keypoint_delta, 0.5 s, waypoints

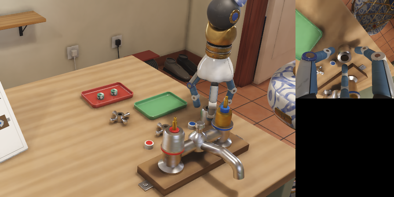R 183 518 863, 0 100 0, 79 0 -61, 58, tips 0 -37 146, 33 18 147, -32 18 147. Camera 556, 2 50 87, 100 -4 0

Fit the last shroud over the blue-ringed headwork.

R501516500513499488484500511t500508500i491494500m509495500
